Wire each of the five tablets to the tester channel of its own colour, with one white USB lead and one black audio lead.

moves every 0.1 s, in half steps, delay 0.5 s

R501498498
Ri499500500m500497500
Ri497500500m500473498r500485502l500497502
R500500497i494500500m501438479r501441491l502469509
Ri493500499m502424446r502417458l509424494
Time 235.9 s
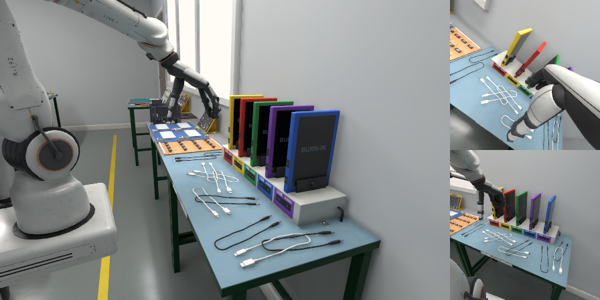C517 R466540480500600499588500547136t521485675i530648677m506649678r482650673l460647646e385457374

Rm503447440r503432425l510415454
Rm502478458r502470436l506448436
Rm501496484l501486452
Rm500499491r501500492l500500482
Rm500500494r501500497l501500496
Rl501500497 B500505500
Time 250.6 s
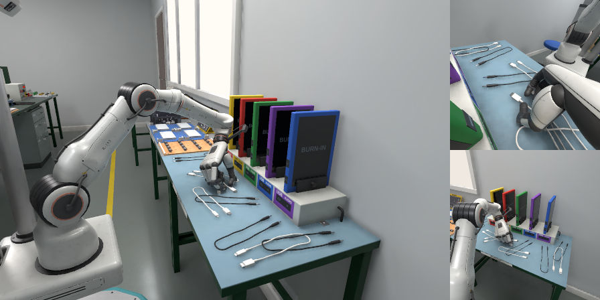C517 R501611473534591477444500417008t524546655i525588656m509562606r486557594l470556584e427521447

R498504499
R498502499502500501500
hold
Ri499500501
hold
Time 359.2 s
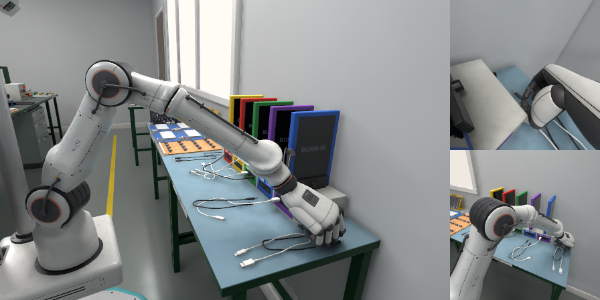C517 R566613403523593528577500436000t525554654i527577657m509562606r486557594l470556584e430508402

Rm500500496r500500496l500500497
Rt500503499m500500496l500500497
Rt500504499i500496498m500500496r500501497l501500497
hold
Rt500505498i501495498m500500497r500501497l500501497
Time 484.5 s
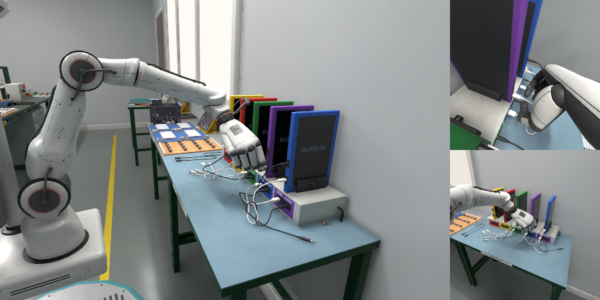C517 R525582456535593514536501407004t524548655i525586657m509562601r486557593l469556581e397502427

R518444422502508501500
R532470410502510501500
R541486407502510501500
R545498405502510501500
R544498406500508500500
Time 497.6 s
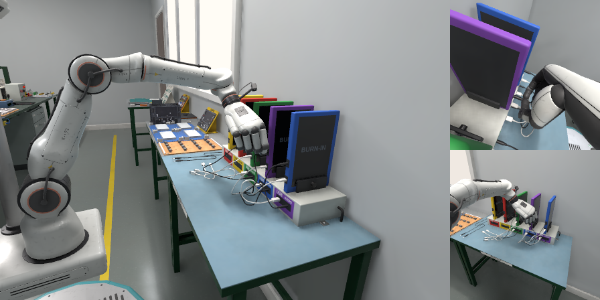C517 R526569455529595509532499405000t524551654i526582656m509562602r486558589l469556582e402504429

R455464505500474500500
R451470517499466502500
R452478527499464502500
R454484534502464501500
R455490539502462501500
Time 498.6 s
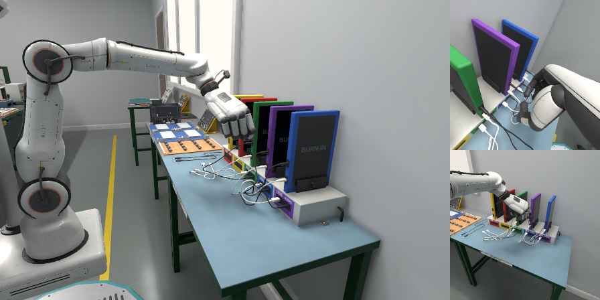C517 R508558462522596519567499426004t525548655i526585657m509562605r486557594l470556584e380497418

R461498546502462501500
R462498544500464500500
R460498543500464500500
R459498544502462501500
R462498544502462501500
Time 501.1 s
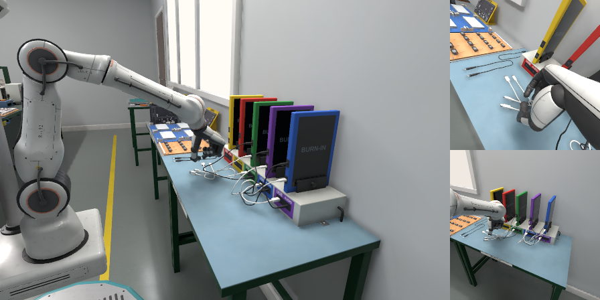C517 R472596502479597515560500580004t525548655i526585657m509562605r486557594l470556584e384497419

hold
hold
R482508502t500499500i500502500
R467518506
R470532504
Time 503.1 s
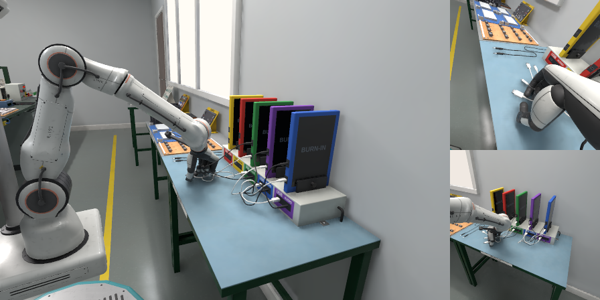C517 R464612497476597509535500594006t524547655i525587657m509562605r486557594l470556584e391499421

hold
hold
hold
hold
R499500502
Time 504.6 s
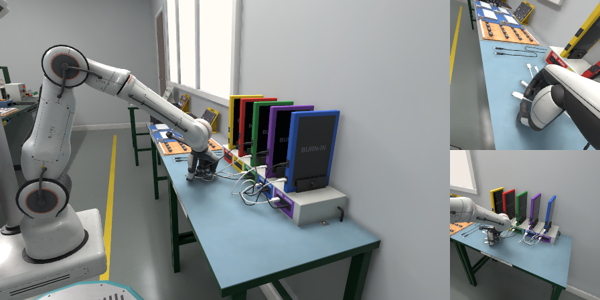C517 R464613498476597509536500593000t525551654i526583657m509561605r486557594l470556584e392499422

R498504499t499499500i500498500
Rt501503499i501496498m500500499r500500499l500500499
Rt501508497i502492496m500500496r500500496l500500496
Rt501511495i502489494m500500495l501500496
R498500499t501507497i501493496m500500495r500500496l501501496
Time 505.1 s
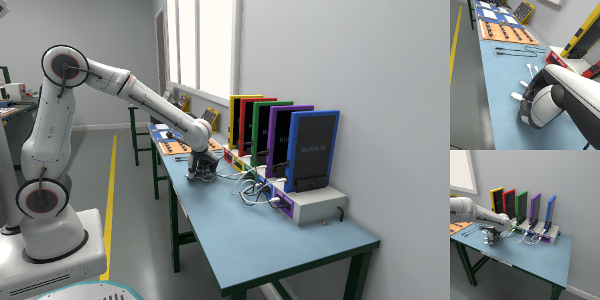C517 R465613498476597509536500593000t524554654i526578657m509561605r486557594l470556584e392499422

Ri501494497m500500495r500500496l501501496
Rm500500496r500501496
Rt501508497i501493497m500500496r500501496l500501497
Ri501493496m500501496r500501497l500501497
Rt501509496i501492496r500501497
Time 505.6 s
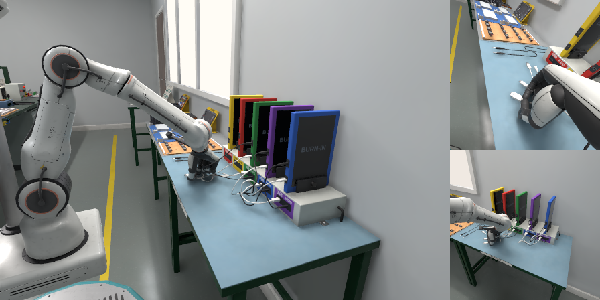C517 R465613498476597509536500593000t525555654i527574656m509561600r486557590l470556580e392499422

R498494499500502500500t501510495i502491495m500501497r499501497l500501498
R498484499500504500500
R498476499498510499500t501510496m500501498r500502498l500501498
R501476498496522499500t501506497i501495497m500501498r500502498
R503476500493530500500t501505498m500501498r500502498
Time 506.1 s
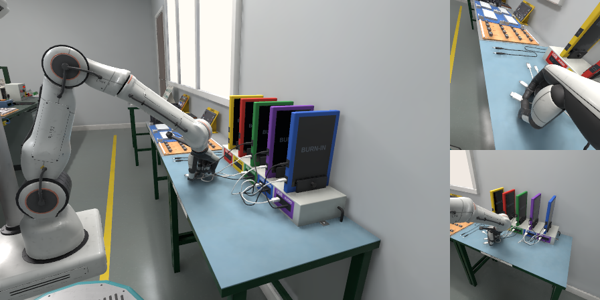C517 R465613498476597509536500593000t525555654i527574656m509562593r486558584l470558575e392499422

R502474501491532499500t501507497i501493497
R503474502492534497500t501508496i501492496
R508476503492536497500t501509495i501491495
R509478504493536500500t501511495i501490494
R511480505493534500500t501512494i502489494
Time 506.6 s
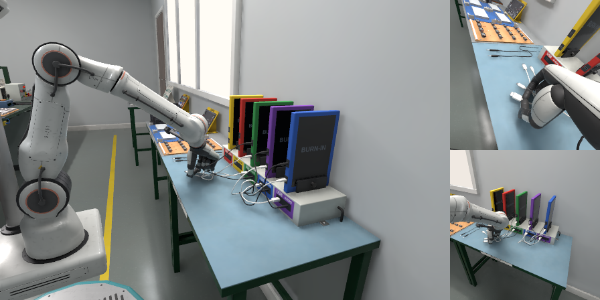C517 R465608498477597510549503587000t525556654i527575656m509564590r486560580l469559573e386498419

R513482506493534500500t502512494
R514484508494536501500
R516486509496536502500
R516488509496536502500
R516492509496534502500
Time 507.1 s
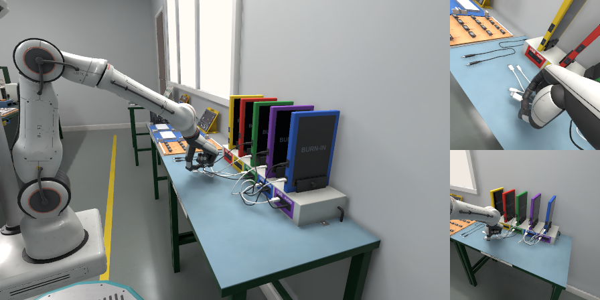C517 R467602499481598509575508566000t524556654i526574657m509564589r486561580l469559573e378496417

R516492509497536500500
R516494509497536500500
R516494509497536500500
R517498507499536502500
R517498510500536500500
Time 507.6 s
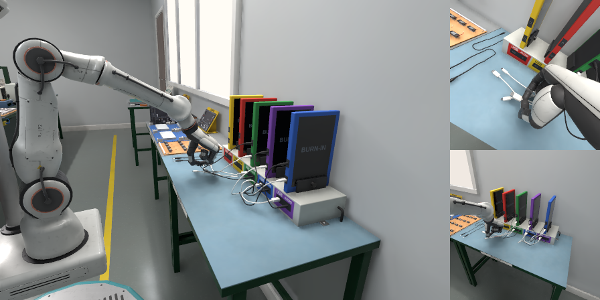C517 R473599502483598512593512534000t524556655i526574657m509564589r486561580l469559573e378496418

R517498510500536500500
R516498509501536498500
R517502507501536498500
R516502509504534498500
R516502509504534498500
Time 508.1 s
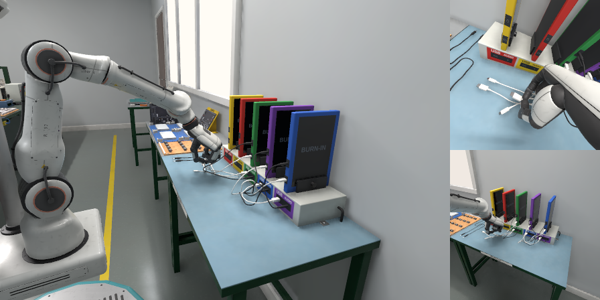C517 R478598505487598516599513500000t524556655i527574657m509564589r486561580l469559573e381497422

R516502509502534497500
R516504509502536494500
R516506509502536494500
R516504509503534492500
R516506509503534492500
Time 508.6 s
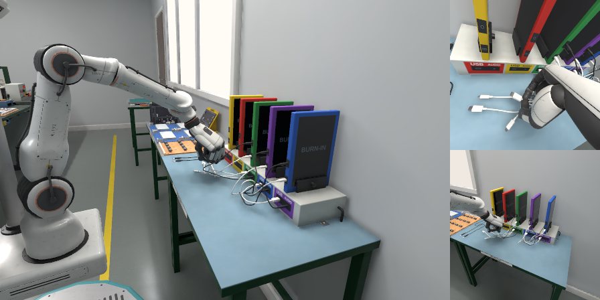C517 R483598508495597522594512467000t524556655i527574657m509564589r486561580l469559573e385499428

R516508509501534491500
R516508509501534491500
R514508508501534491500
R514510508500534490500
R514512508498534489500
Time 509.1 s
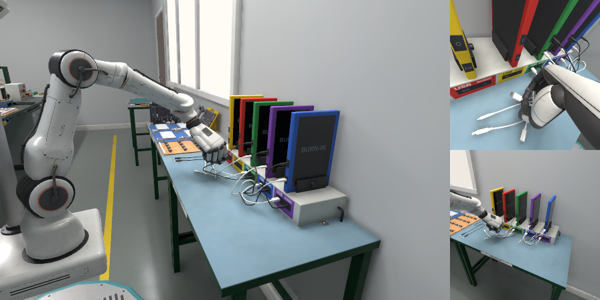C517 R488600510508597524580508441000t524556655i527574657m509564589r486561580l469559573e390502436

R516512509498534489500
R514512508498532489500
R514512505497530490500
R514512505499524492500
R514514505499514494500
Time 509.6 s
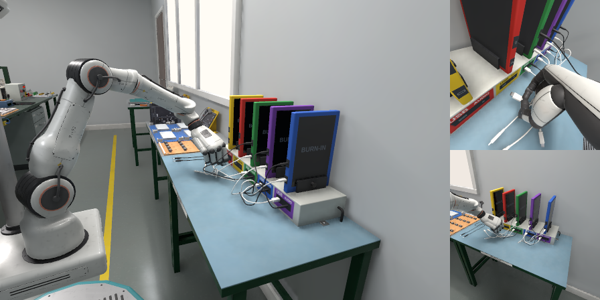C517 R493603513525595519557501418000t524556655i527574657m509564589r486561580l469559573e396508447

R510510502500506497500
R506504499t501511495i502490495r499501499l500500499
Rt501507497i501494497m500500499
Rt501506497
hold
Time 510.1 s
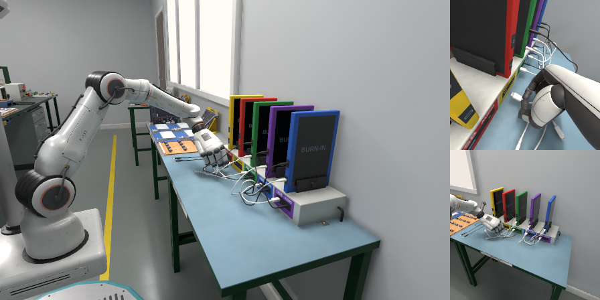C517 R498606515536593510536496407000t524556655i527574657m509564589r486561580l469559573e402516457

hold
R506496499499500502500
R511494498498498503500
R514494498
R510496500
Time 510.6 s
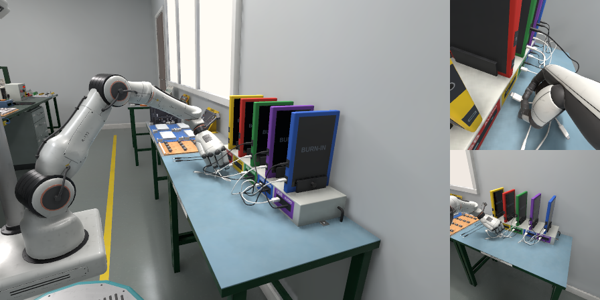C517 R499607515536593510535496406000t524556655i526574657m509564588r485561579l468559572e402517458

R507498500
R503498500
hold
R500494500t501507497m500500501
R502494501t501508496i501492496
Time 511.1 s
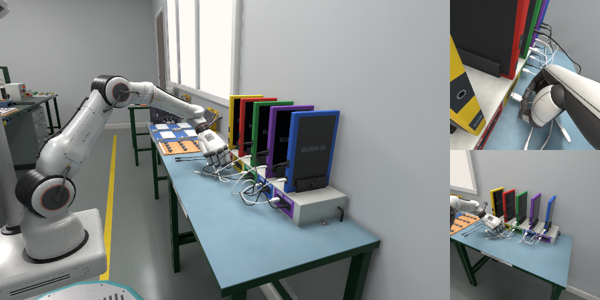C517 R501606515535593509536495407000t524556655i526574657m509564588r485561579l468559572e404518459

R500492503t502509495i502491495
R499492502t502511495i502490494
R499492502t502512494i502489493
R502490501t502513494i503488493
R503488500
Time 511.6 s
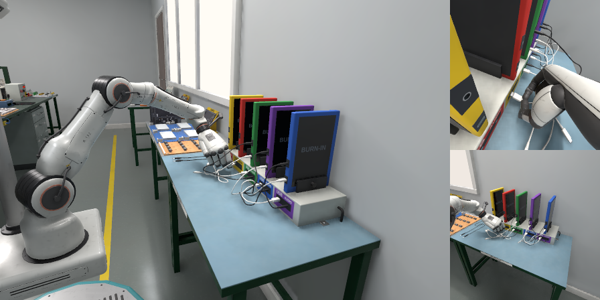C517 R501606515535593509536495407000t524556655i526574657m509564589r485561579l468559572e404519459

R503486500
R505484503
hold
R505494503
hold
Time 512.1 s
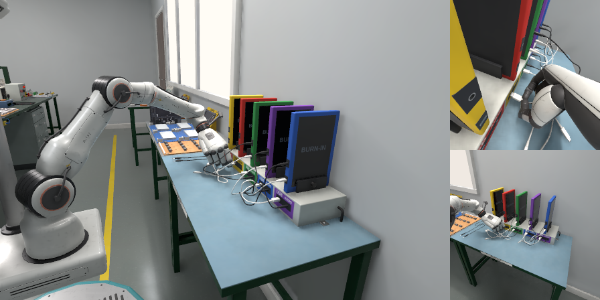C517 R501605515535593508535495406000t525557655i531576658m509564589r485561579l468559572e404518459

R505494503
hold
Rt502514492i498484490l501500501
R505494506t503521487i499477484m500500501r500500501
R503496507t506525485i503474481
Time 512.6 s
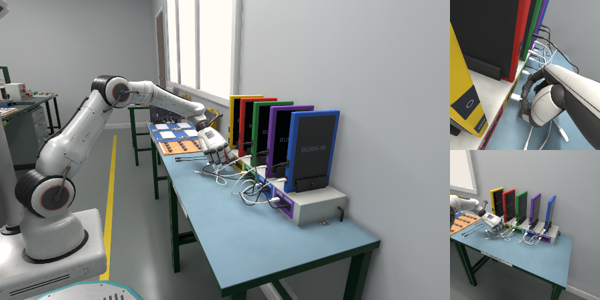C517 R501604515535593508535496406000t524557655i532576658m509564589r485561579l468559572e404518459

R502496504t507523486i506476483m500500499r500500499
R507496505t507525484i506474481m500500499
R509496504
R511494505
R514494505
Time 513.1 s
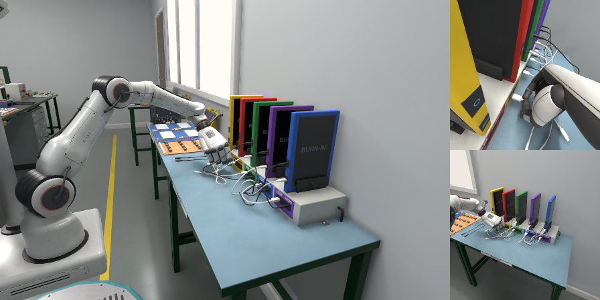C517 R501603516535593509536495407000t521558655i526575658m509564590r485561580l469559573e404519459

R515494506
hold
R512496504
hold
hold
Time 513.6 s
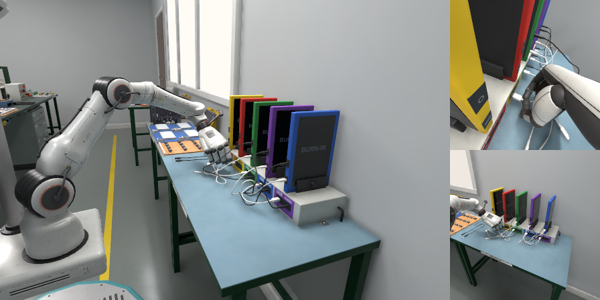C517 R501603517535593508535495406000t521558654i526575658m509564589r485561580l469559573e404519460

R512496501
R513496499
R514496500
R515494503
R515494503
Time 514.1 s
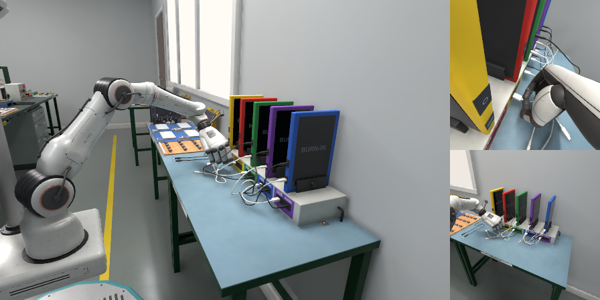C517 R502603517535593508535495406000t521558654i526575658m509564589r485561580l469559572e405520460

hold
hold
R510494502t507522487i505477484m500500501r500500501
R506494499t506511493i503489491m500501505r500498506l501498505
R503494500t504497499i500503498m500498512r500496512l502497510
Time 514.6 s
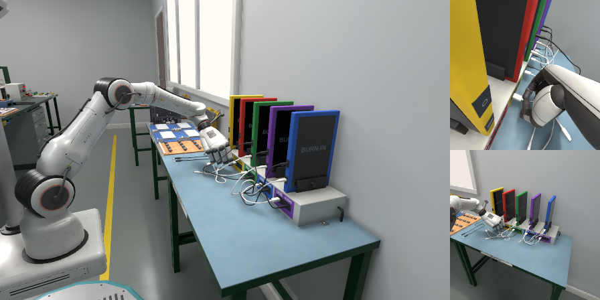C517 R502603517535593509535496407000t521558654i526575658m509564589r485561580l469559573e405520460

R501496498t503492500i498509499m500499510r500498507l501498506
R498496499t503490501i498509500m499500509
R493496495i498508501m499499505r500500503l500500502
R489488495t500498501i500502500m500499504r500499504l501499504
R487480494502498501500t500499500i500501500r500500503
R479476492502492501500t500498500i500502500m500500501r500500502
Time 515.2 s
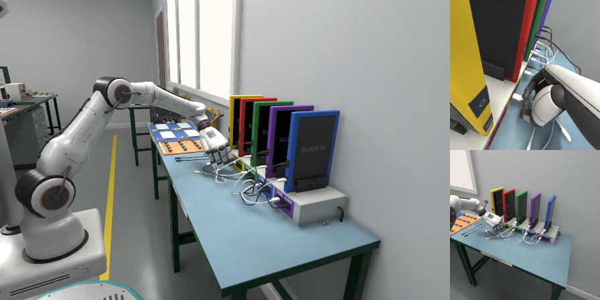C517 R503603517535593509536495407000t524555653i526579656m509562599r486558590l470556581e405519460

R469478493500484500500l500500501
R467480499500474500500
R469486503499468502500
R471490506500464503500
R473492510500464503500
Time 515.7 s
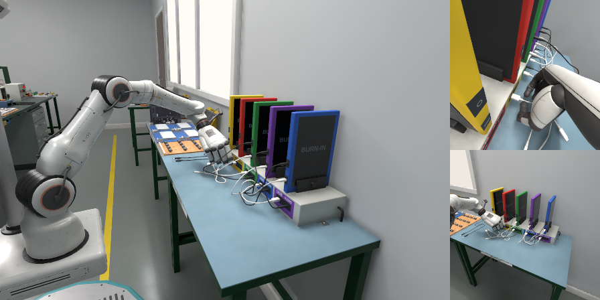C517 R500601516535593510537496407004t525548655i525586657m509562605r486557593l470555584e402516457

R475492512500464503500
R474492513500464500500
R475492514500464500500
R474494516500464503500
R476496517500464503500
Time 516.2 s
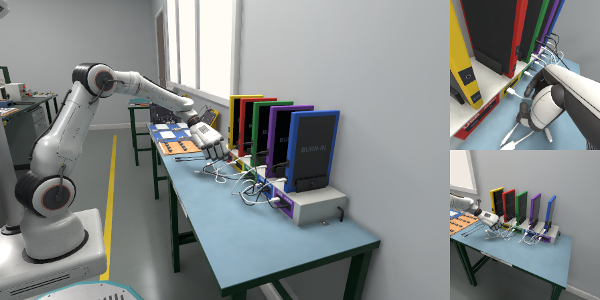C517 R492597518530594519561496421007t525546655i525587657m509562605r486557594l470555585e393507447

R477496518500464500500
R479498519500464500500
R480498518502464501500
R480498518502464501500
R479496519502464501500
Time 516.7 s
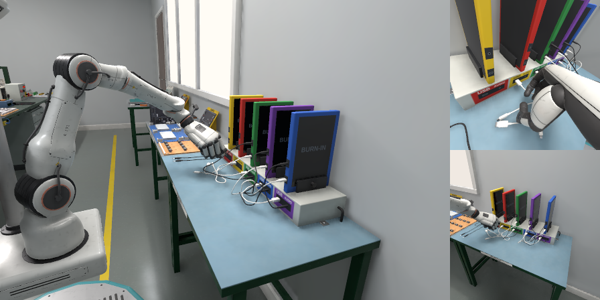C517 R484596523519594527586497449007t525546655i525587657m509562605r486557594l470555585e387502438

R479498519499464502500
R479498519499464502500
R479498519502464501500
R479498519502464501500
R479498519500464500500
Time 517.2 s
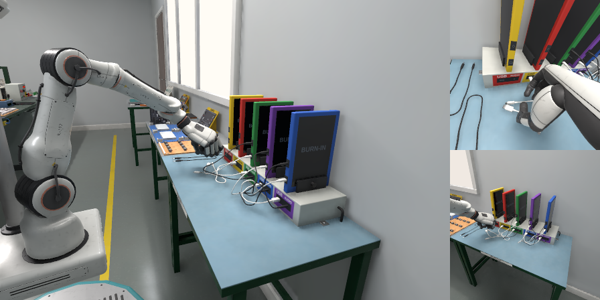C517 R478597529510595531597497478007t525546655i525587657m509562605r486557594l470555585e384500432

R481496521500464500500
R481496521499464502500
R481498521499464502500
R481498521500464500500
R481498521502464501500
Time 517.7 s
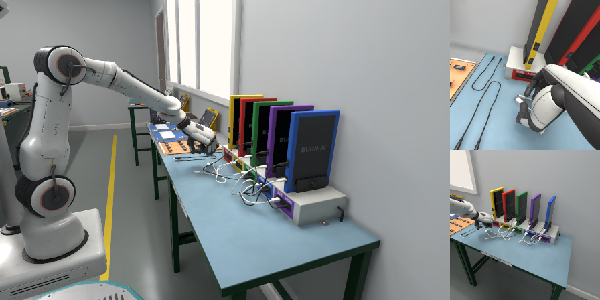C517 R472597535498595531599498512007t525546655i525587657m509562605r486557594l470555585e383499429

R481498521502464501500
R479500519499464502500
R477500523499462502500
R477498523502462501500
R477498523502464501500
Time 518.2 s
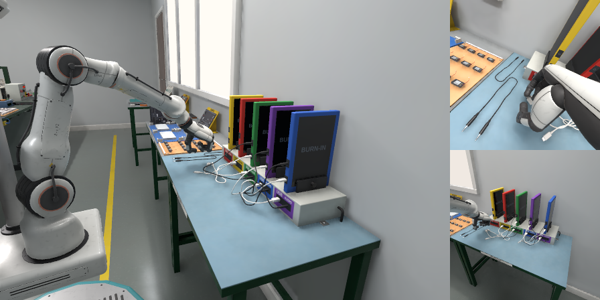C517 R465597541488596526589499546007t525546655i525587657m509562605r486557594l470555585e385499430

R477496523500464500500
R476500524499464502500
R477500523500462503500
R477500523500462503500
R477500523502464501500
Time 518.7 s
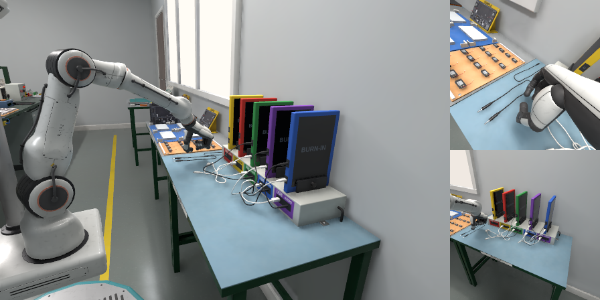C517 R459597547480596520568499573007t525546655i525587657m509562605r486557594l470555585e389501434

R476502524502464501500
R475502522499464502500
R476504520499464502500
R478506521500464500500
R484510516502470501500
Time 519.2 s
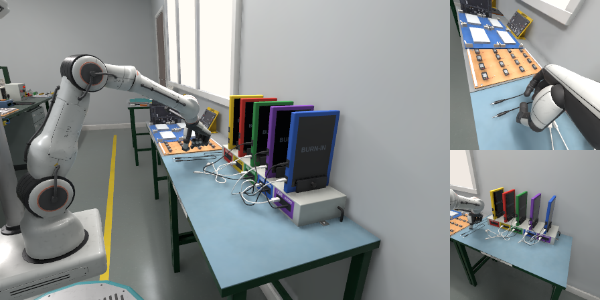C517 R453598553475596510539500592007t525546655i525587657m509562605r486557594l470555585e396505441

R489510509502478501500
R494506501502488501500
hold
hold
hold
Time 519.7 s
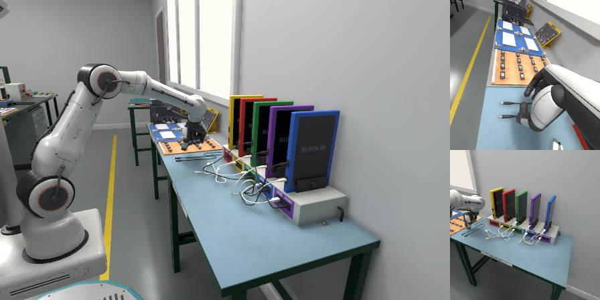C517 R447599559474597501506501600007t525546655i525587657m509562605r486557594l470555585e402511449

R483514496
R470532494
R475542494
R492540497
R500532497
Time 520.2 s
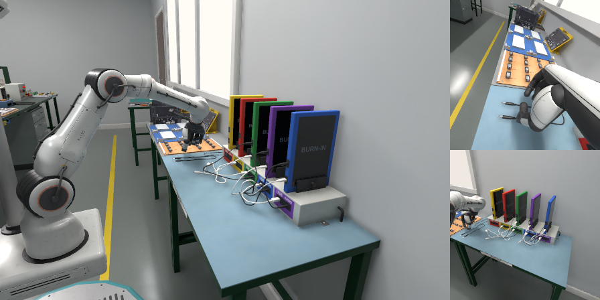C517 R446601559474596499498500600007t525546655i525587657m509562605r486557594l470555585e403513451

R500522497
R500510497
hold
hold
Rt499499501
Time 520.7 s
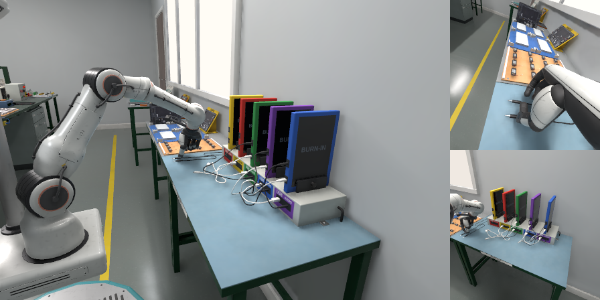C517 R442610559474596499498500600007t525546655i525588657m509562605r486557594l470555585e403513452

hold
R498502496
hold
R498504496
Rt499502501i500497500
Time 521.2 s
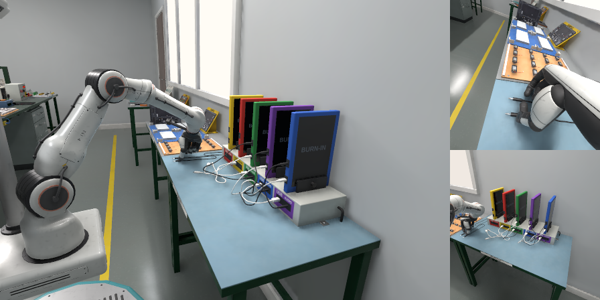C517 R442612559474596499499500600007t525547654i525588657m509562605r486557594l470555585e403513452

Rt499504500i500495500
Rt499504500i500495500
Rt500503501i501495500
Rt500502501i501494500
Rt500502501
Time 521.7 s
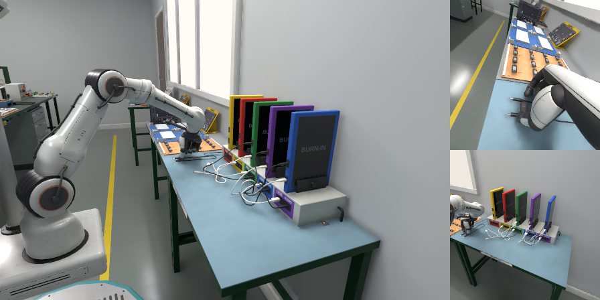C517 R441612559474596499499501600006t525547654i525587657m509562605r486557594l470555585e403513452

Rt500503500i500494500
R500502497t500504500i500495500
Rt500504500
R500504497t500502498i500497498l501500499
Rt501506496i502493495m500500496r500500496l501501497
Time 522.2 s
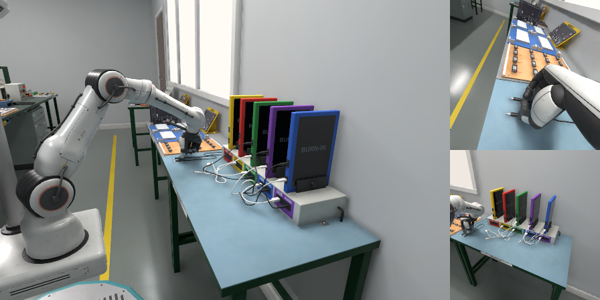C517 R441612559474596499499500600000t524554655i526579657m509562605r486557594l470555585e403513452

Rt501511494i502488493l501501496
Rt501512494i502488493m500500495r500500496l501501496
Rm500500495r500500496l501501496
Rr500500496
Rm500500496r500501496l500501497
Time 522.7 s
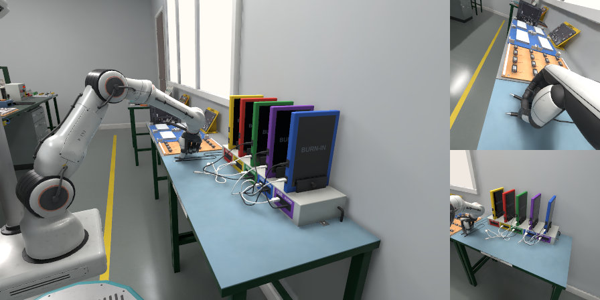C517 R442613559474596499499500600000t525555654i526576657m509562604r486557593l470556584e403513452

Rm500500496r500501496l500501497
R500496497
R500488497500504500500m500500496r500501496l500501497
R500478497500510500500t501510495i502490495m500500496r500501496l500501497
R501474496500520500500t501506497i501494497m500501496
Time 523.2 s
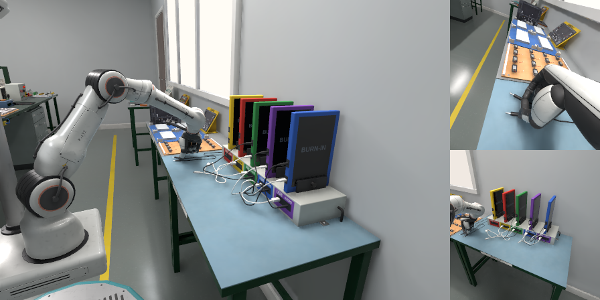C517 R442613559474596499499500600000t524556654i527575656m509562597r486558586l470557578e403513452

R502474494500530500500t501506498r499502498
R506474492498534499500t501507497i501493497m500502499
R509476491498536499500t501508496i501492496r499502499
R510476492499538502500t501510495i502491495
R513478492499536502500t501511494i502490494
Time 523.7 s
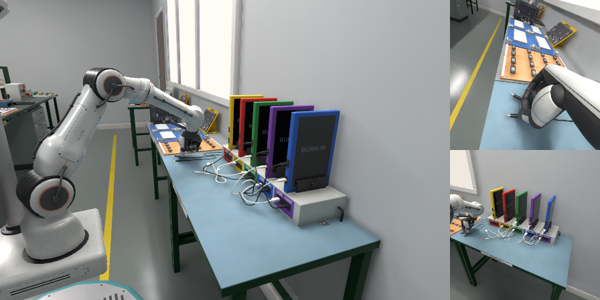C517 R442610559473596501507501600000t524556654i527574656m509562590r486559580l469559573e401511450

R515480489498536499500t502512494i503489493
R516482487498536499500i502489493
R518482488498536499500
R519484487497538500500
R521484488499538502500
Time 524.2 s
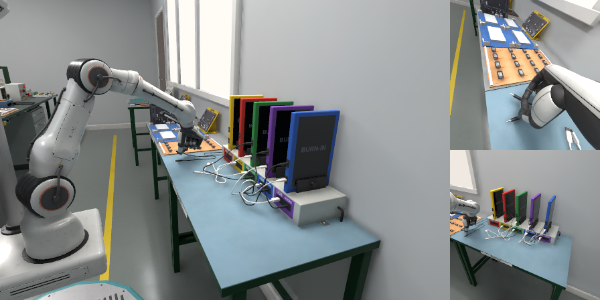C517 R445604558474596509540503592000t524556655i527574657m509564589r485561580l469559573e394505443

R522486486499536502500
R522488486498536499500
R522488486497538500500
R523490485497536500500
R524490483497536500500
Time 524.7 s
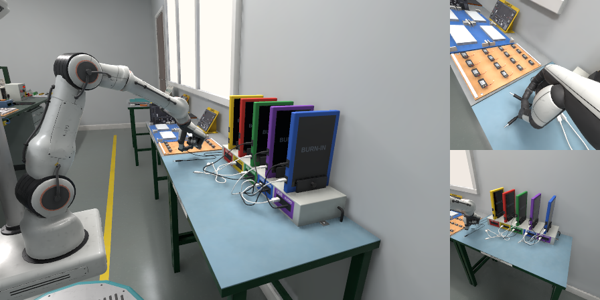C517 R450600555477596516569504572000t524556655i526574657m509564589r485561580l469559573e389502438

R523490482497538500500
R524490480497538500500
R524492480499536502500
R523492477499536502500
R524492476497538500500
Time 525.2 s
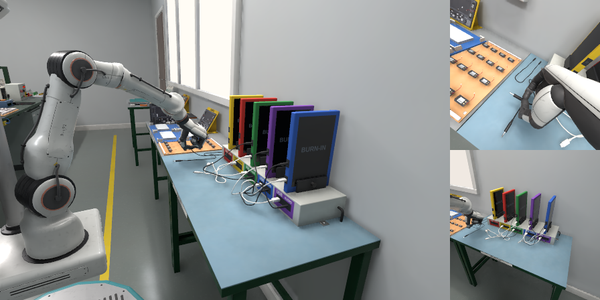C517 R458597552483596523591506540000t524556655i526574657m509564589r485561580l469559573e386501437

R523494475497538500500
R524496473499538502500
R525494471499538502500
R524494470499536502500
R523496467499536502500
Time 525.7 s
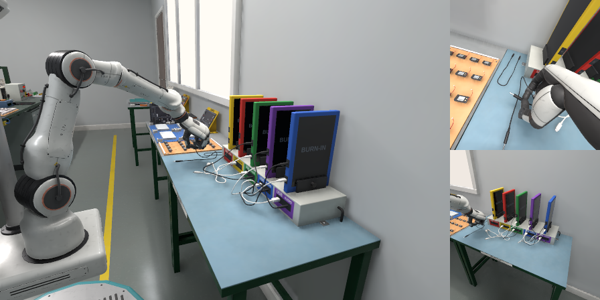C517 R464595547490596527599508510000t524556655i527574657m509564589r485561580l469559573e386501437

R524498466497538500500
R524498466497538500500
R524498463499538502500
R526498460500538503500
R527500458499538502500
